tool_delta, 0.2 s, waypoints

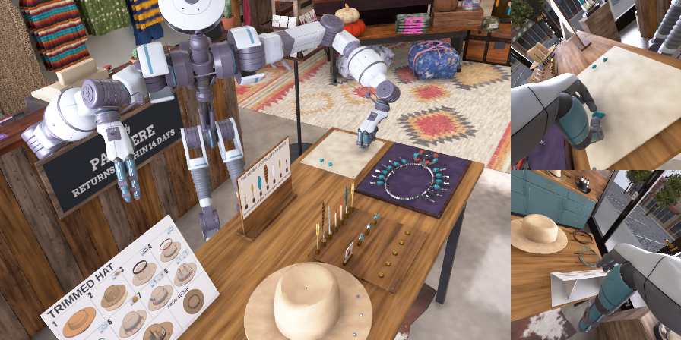R -418 678 1001, 0 100 0, 27 0 -96, 119, tips 21 -14 152, 30 130 154, 6 130 155. L 396 1054 1669, 0 100 0, 69 0 72, 4, tips 24 -39 133, 27 -74 136, 9 -54 87. Base. Camera 1067, -6 56 83, 100 10 0

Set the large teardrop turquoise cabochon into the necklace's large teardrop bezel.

R500500500t500500500 L486504477500500487496t500497499i500503499m500499497 B500500500
